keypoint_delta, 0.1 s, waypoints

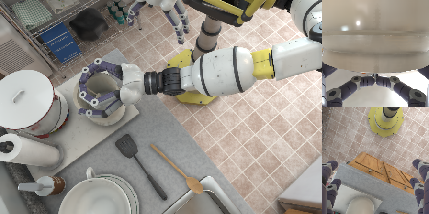R -13 771 628, 0 100 0, 92 0 -40, 202, tips 29 -117 235, 29 116 235, -29 116 235, -29 -116 235. L -291 746 331, -100 9 -2, 2 0 -100, 121, tips 29 85 233, 29 -61 226, -29 -13 210, -29 14 210. Camera 999, 0 95 32, 100 0 0

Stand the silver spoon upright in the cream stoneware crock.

R500500500 L500500498499499491502499513t500501501i500489501m500503498r500497498
